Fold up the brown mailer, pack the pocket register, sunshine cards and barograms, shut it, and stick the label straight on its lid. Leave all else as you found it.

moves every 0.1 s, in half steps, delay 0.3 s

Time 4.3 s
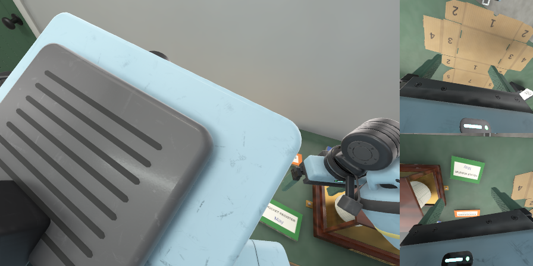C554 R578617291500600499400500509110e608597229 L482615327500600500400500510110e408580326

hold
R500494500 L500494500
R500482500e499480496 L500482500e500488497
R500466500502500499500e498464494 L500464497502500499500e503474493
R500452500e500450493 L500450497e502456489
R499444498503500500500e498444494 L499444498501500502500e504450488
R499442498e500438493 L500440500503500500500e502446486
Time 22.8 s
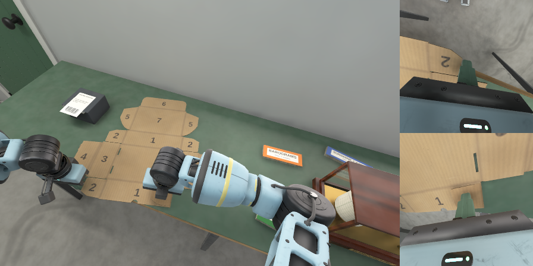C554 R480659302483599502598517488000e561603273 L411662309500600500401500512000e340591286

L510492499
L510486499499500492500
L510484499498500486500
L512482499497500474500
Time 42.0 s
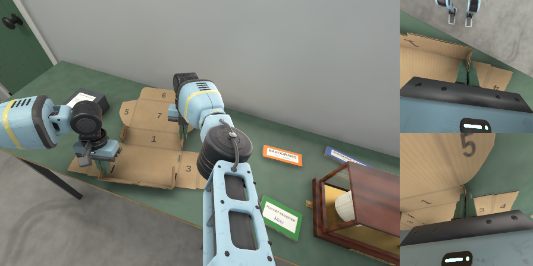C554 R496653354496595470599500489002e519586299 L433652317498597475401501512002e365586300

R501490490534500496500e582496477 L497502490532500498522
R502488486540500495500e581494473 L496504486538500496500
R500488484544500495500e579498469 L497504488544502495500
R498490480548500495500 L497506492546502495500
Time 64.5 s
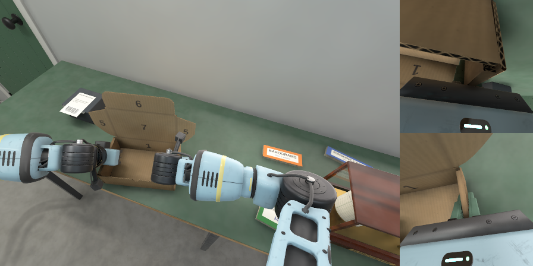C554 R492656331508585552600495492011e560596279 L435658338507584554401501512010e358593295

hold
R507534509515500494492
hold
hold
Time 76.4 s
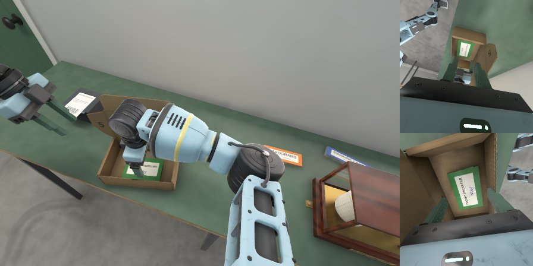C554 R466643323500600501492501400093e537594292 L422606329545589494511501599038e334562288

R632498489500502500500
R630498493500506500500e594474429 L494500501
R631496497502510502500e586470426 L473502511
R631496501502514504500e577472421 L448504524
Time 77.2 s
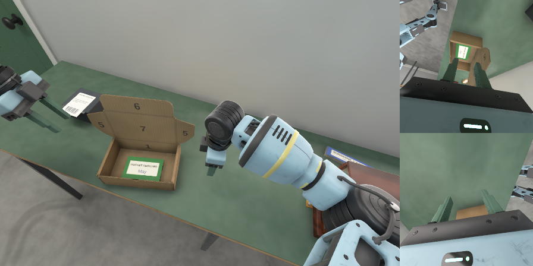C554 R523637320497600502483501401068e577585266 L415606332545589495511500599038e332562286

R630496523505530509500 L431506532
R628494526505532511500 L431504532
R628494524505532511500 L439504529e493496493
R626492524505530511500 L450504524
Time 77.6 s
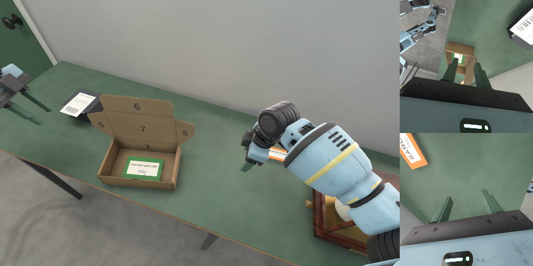C554 R547636323491599505468502405068e587579251 L401607338545589494511501599038e328564282

R619494523505528509500 L471502513
R609496520505526509500 L491502505
R584496516505520507500
R556498512502514504500 L500500500
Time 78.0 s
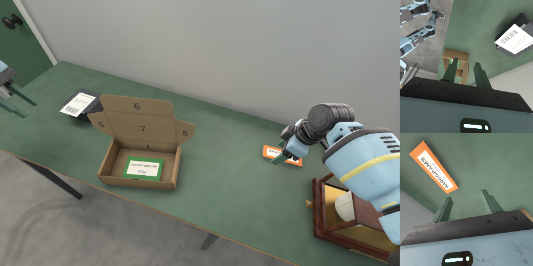C554 R578634328483598512445501417068e590577245 L387608345545589495511501599038e326564281

R527498507500508500500
hold
hold
hold
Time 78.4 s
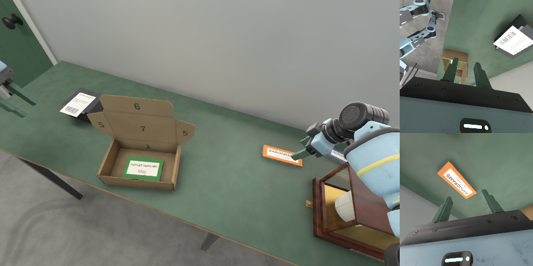C554 R594634332480597517434500425068e590577246 L387608345545589495511501599038e326564280

hold
B499498501
B498493503
B497488506
B496484509
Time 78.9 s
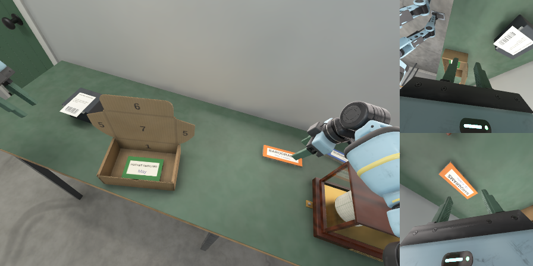C554 R594634332481597517433500425068e590577247 L387608345545589495511500599038e326564280

B494480511
B493476513
B492472514
B492469516
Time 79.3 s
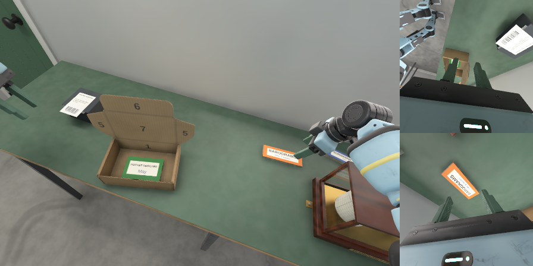C554 R596634333481597517435500424068e593577248 L389608343545589495509501600038e329564277

B491467518
B491465519
B490463519
B490462520
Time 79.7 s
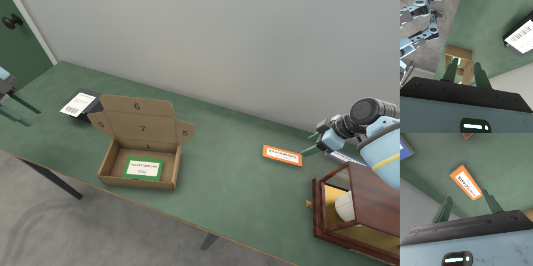C554 R603633335480597516438500422068e604577250 L395608336545589497505500600038e339564268

B490462520
B490462520
B490463520
B490464519
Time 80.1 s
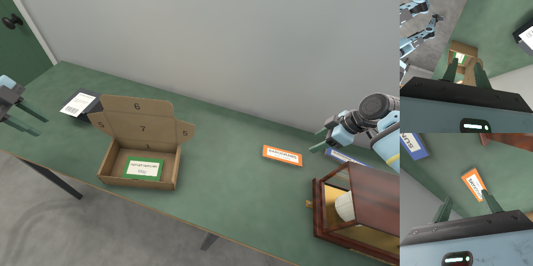C554 R611634339479597515443500418068e617577255 L404608329546589500499500600038e351564257

B491466518
B491469516
B492472515
B493476513
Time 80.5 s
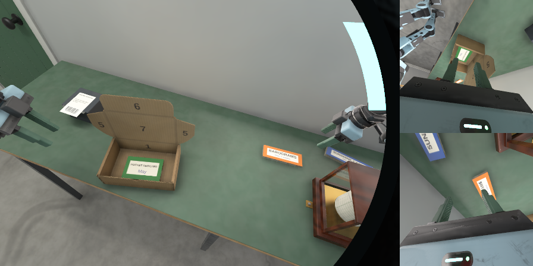C554 R620634344478597513448500415068e630577260 L414608321545589503493500600038e365564247

B495479511
B496484508
B497488506
B498493504
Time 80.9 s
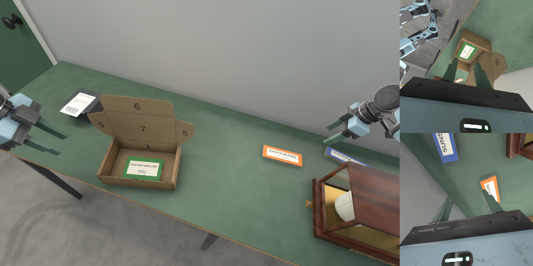C554 R626634348478597512451500413068e640577264 L421608316545589505489500599038e376564239

hold
hold
hold
hold
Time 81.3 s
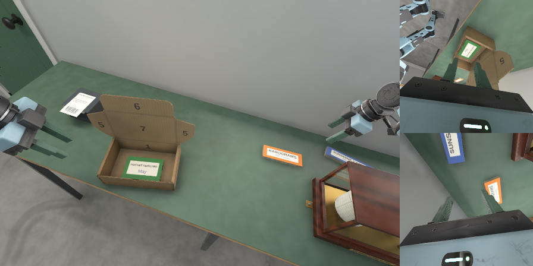C554 R629634350477597512453500412068e645577267 L425608314545589505487500599038e381564236

hold
hold
hold
hold
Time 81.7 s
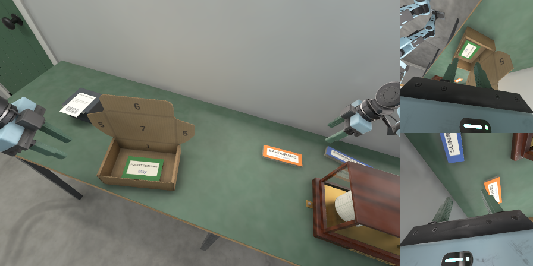C554 R629634350477597512453500412068e645577267 L424608314545589506487501599038e381564236

R528512487500502500500
R558524475500506500500
R581534462500508500500
R590540457500508500500
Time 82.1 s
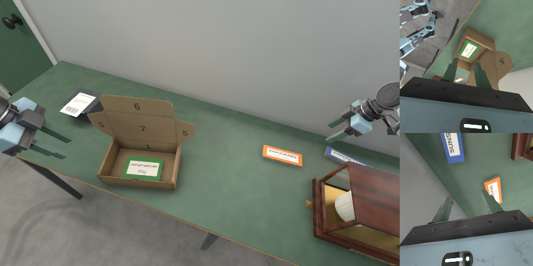C554 R629634350477597512453500412068e645577267 L425608314545589506487501599038e381564236

R592546455500508500500
R584548460500508500500
R558546469
R533540478500502500500
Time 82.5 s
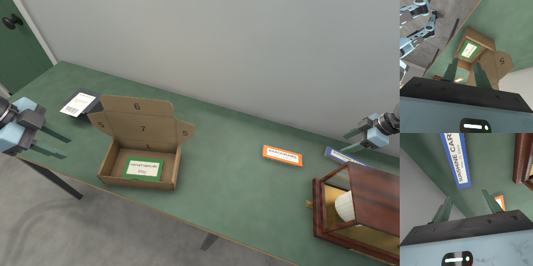C554 R647642342478597513448500414068e649576260 L425608314545589506487500599038e381564236

R515526490
R507512495
hold
hold
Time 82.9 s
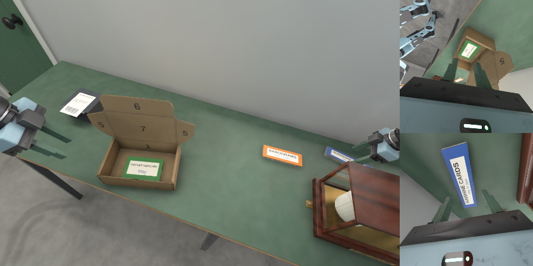C554 R658651336478597514445500416068e651577256 L425608314545589506487501599038e381564236

R500500500
hold
R500504500
R500518502
R498534502
R498538502
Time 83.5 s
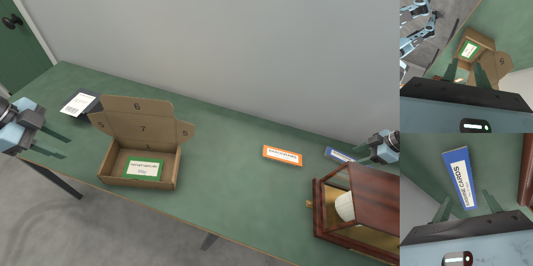C554 R658651336478597514445500416068e651577256 L425608314545589506487500599038e381564236

R498534502
R500520500
hold
hold
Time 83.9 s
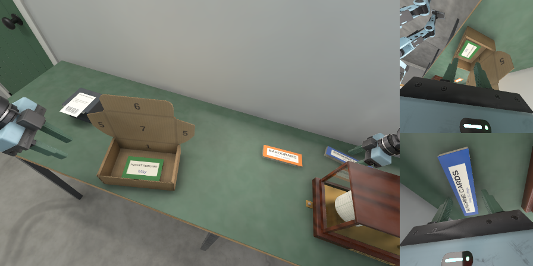C554 R658658336478597514445500416068e649580258 L425608314545589506487501599038e381564236

R500500500500500500473
hold
hold
hold
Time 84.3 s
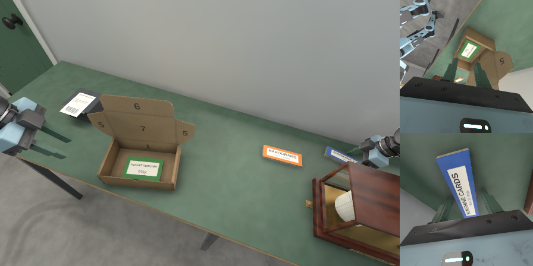C554 R658660336478597514445500416067e649582258 L425608314545589506487500599038e381564236

hold
hold
R497468506
R490434513
R471410521500498500500
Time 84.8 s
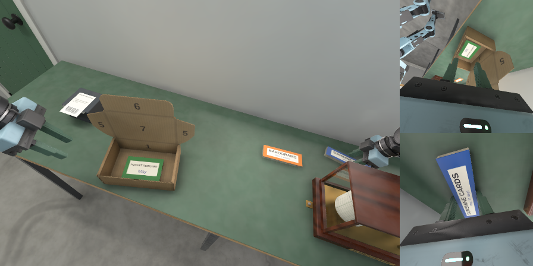C554 R658660336478597514445500416044e649582258 L425608314545589506487501599038e381564236

R447408523500496500500
R412428527500492500500
R382456525500486500500e492494517
R366478523500484502500e487502527
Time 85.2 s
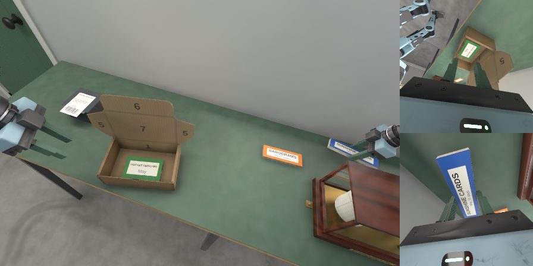C554 R655648338478597514446500416044e650578257 L425608314545589506487500599038e381564236

R363488519500484502500
R360496508500484502500
R361492500502484500500
R363494486500484500500
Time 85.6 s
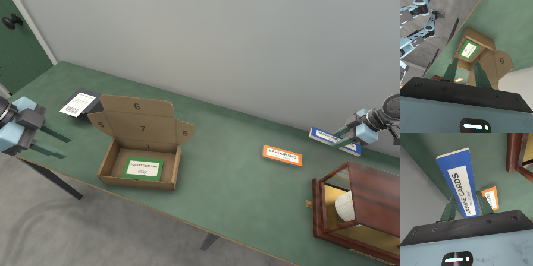C554 R629637344477597512454500411044e649575260 L425608314545589505487501599038e381564236

R364498475500484502500
R366498463500486502500e479512525
R369500455500486502500e474512527
R369500451500486500500e468516532
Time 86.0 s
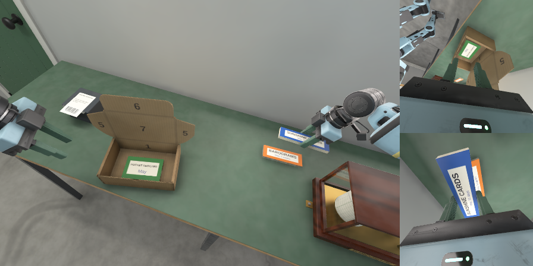C554 R599636343476597509465500406044e644579267 L425608314545589506487501599038e381564236

R369500449498486500500e461522539
R369502449498486502500e452526544
R369500451500486502500e442526547
R369496455500486500500
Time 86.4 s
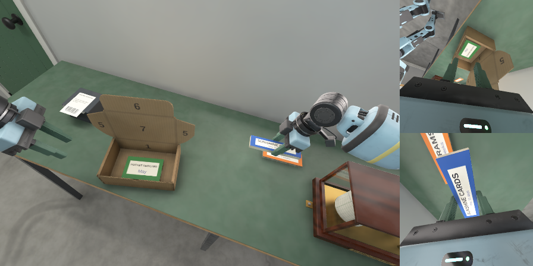C554 R571636333476597507475501403044e639583273 L425608314545589506487500599038e381564236

R366500459500486500500
R365504467500488502500
R366502475500492502500
R369500485500494500500
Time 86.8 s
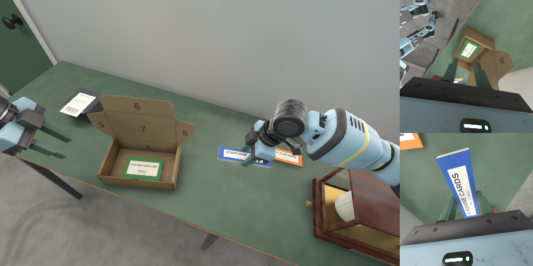C554 R543636323475597504485500401044e626588283 L425608314545589506487500599038e381564236

R370502493e384506540
R371504502
R372504508
R373504512
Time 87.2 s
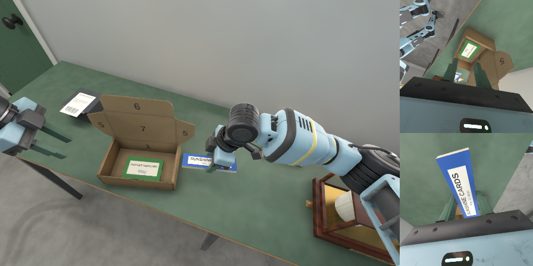C554 R518636319474597502491500400044e604594294 L425608314545589506487501599038e381564236

R371504512502498502500
R377504513
R388504512
R414502509
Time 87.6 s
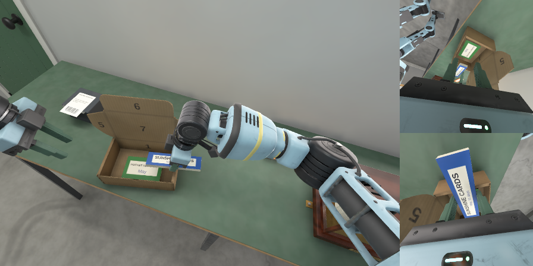C554 R490637320475597502491499400044e577594299 L425608314545589506487501599038e381564236

R443502507
R471500506
R487500504
hold
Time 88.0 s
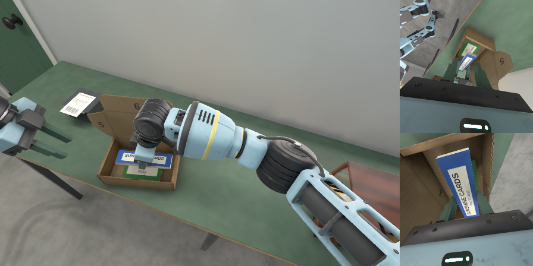C554 R465638322474597502492500400044e553591296 L424608314545589506487501599038e381564236

hold
hold
R500528502500502500500
R499554504
R499568504500502500500e491522489
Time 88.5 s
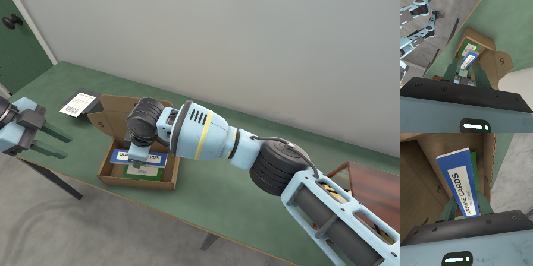C554 R462639323474596502492500400044e549590295 L425608314545589506487501599038e381564236

R499562504
R500550502500502500500
R502538500
R500516502
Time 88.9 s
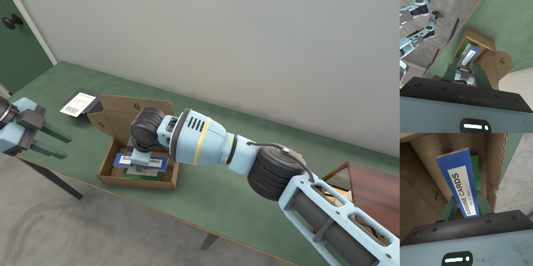C554 R462648323474597502491500400044e547594293 L425608314545589506487501599038e381564236

R500504500500500500510
R500500500500500500508
hold
hold
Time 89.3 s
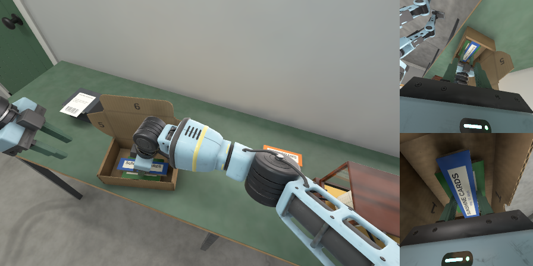C554 R462656324474597502490500400044e546597291 L425608314545589506487501599038e381564236

hold
hold
R500468498
R506436499
R533416498
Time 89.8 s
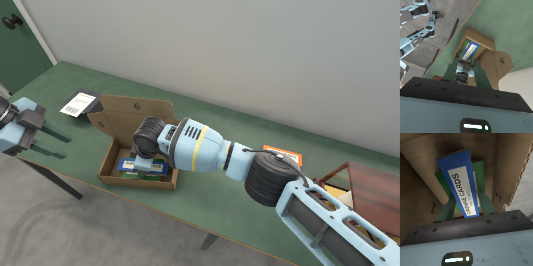C554 R462656324474597502490500400052e546597291 L425608314545589506487501599038e381564236

R566418492
R600444489e611490532
R625476486500500500525
R639496486
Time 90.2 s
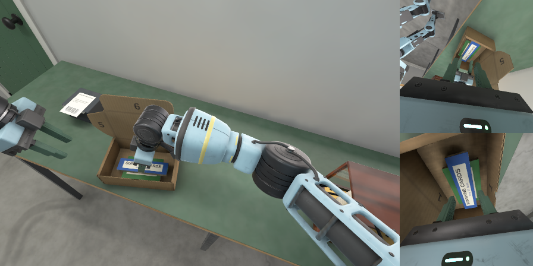C554 R466643323474597503490500400052e551593294 L424608314545589506487500599038e381564236

R637496485
R636498491
R640500496498502498500
R641500504498504498500
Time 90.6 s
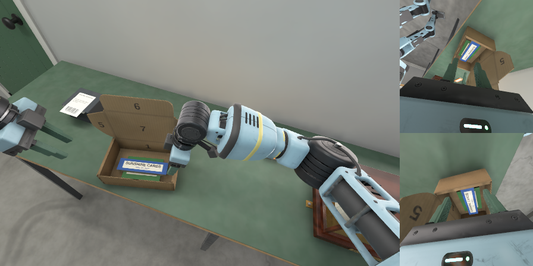C554 R493637320474596504490501401077e577593299 L425608314545589506487501599038e381564236

R638500510498504500500e620482459
R637502520498504500500e613476454
R636502525498506500500e601474448
R633502533498508500500
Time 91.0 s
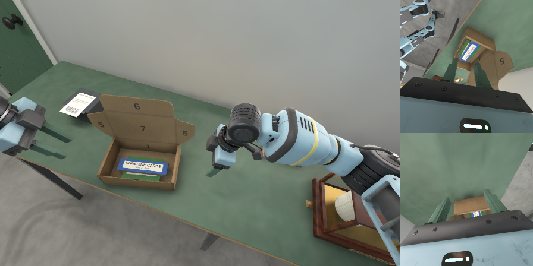C554 R522636320474597504488501401077e605593293 L425608314545589506487500599038e381564236

R630502539500510500500
R632504543500510498500
R629504545500510498500
R629504545500510498500
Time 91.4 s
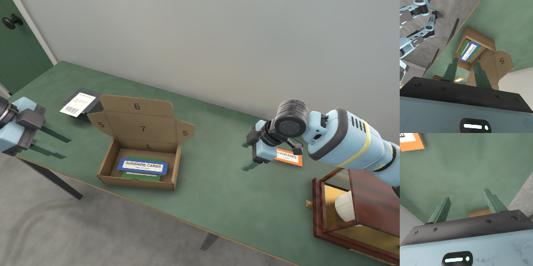C554 R551636326474596504483500401077e627588282 L425608314545589506487500599038e381564236

R626510542500510500500
R604536536500508500500
R577562526500506498500
R543564514500504498500
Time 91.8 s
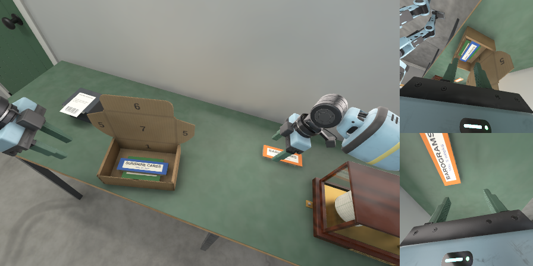C554 R578637335475597506476500403077e639583272 L425608314545589506487500599038e381564236

R515548506e498508500
R500528502
R498514500
hold
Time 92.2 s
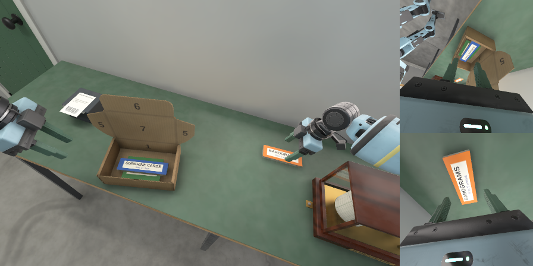C554 R593649340475597507472500404077e642584268 L425608314545589506487501599038e381564236

hold
hold
R500518500
R500534500
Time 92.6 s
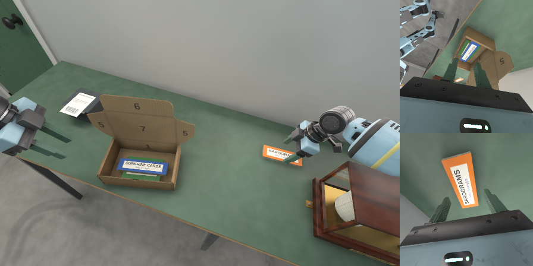C554 R593651340475597507472500404077e641585269 L425608314545589506487500599038e381564236

R500540500
R500534502
R500522500
hold
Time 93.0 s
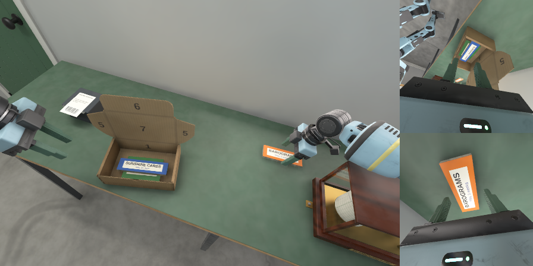C554 R592656340475597507472500404077e641586269 L425608314545589506487501599038e381564236

hold
R500500500500500500473
R500500500
hold
hold
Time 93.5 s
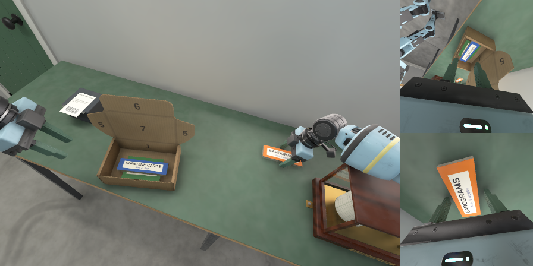C554 R592660340475597507472500404077e640588269 L425608314545589506487500599038e381564236

hold
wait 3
R498466500
R494432497
R481404493500498500500
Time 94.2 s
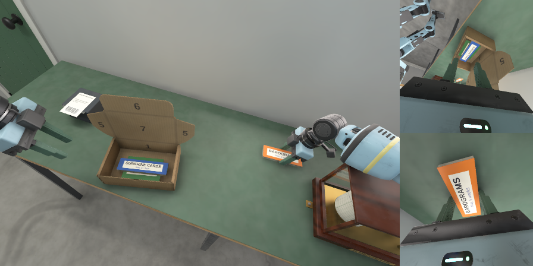C554 R592660340475597507472500404054e640588269 L425608314545589506487501599038e381564236

R459398487
R426412476500494500500
R399438467500492502500e483490526
R380470458500490502500
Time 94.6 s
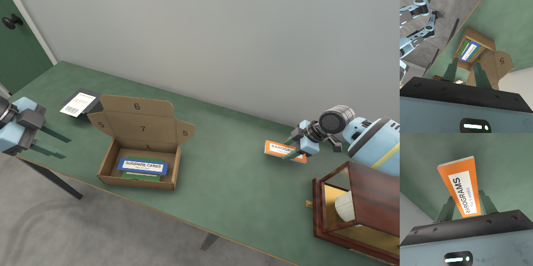C554 R591648339475597507473500404054e642584269 L425608314545589506487500599038e381564236

R374492458500490500500
R369506455498490500500
R368506459498490502500
R370506463500490502500
